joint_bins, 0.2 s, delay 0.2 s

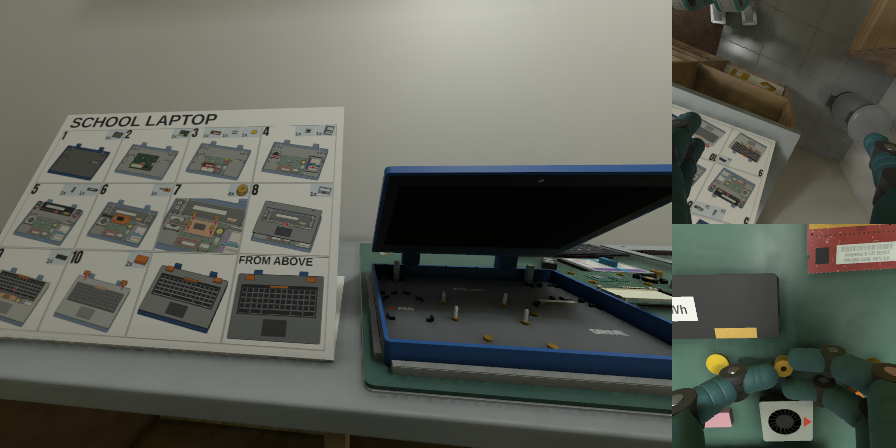R joints 94 129 -108 87 115 -62 -100, 242 -701 22, -2 -2 -100, 34 94 -2, 4, tips 0 -13 129, 12 11 131, -12 6 129. L joints 77 99 -17 119 117 -113 -39, 366 343 242, 0 0 -100, 1 100 0, 126, tips 0 75 145, 12 -74 147, -12 -74 147. Torso joints 400. Base. Camera 188 -24 163, 95 -25 -18, -25 -97 0

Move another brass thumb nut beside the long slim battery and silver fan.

128 127 125 128 129 131 128 0 128 128 128 128 128 128 128 128 128 128 128 128 128 128 128 128 255 128 128 128 128 128 128 128 128 128 128 128 128 128
